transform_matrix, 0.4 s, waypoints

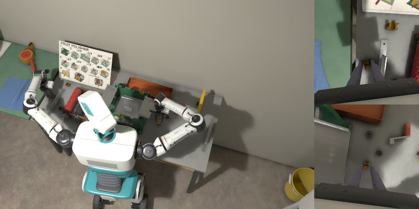R 399 -250 63, 0 -1 -100, -9 -100 1, 31. L 492 585 17, 0 0 -100, 5 -100 0, 33. Base. Camera -559 -346 1832, 52 6 -85, 15 -99 2
right matrix: 0.996 -0.085 -0.005 0.399 -0.085 -0.996 -0.006 -0.250 -0.004 0.006 -1.000 0.063; gripper: 0.031
left matrix: 0.999 0.054 -0.003 0.492 0.054 -0.999 0.004 0.585 -0.003 -0.004 -1.000 0.017; gripper: 0.033
base: 0.000 0.000 0.000

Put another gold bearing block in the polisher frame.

left matrix: 0.999 0.053 -0.002 0.494 0.053 -0.999 0.004 0.585 -0.002 -0.004 -1.000 0.016; gripper: 0.000
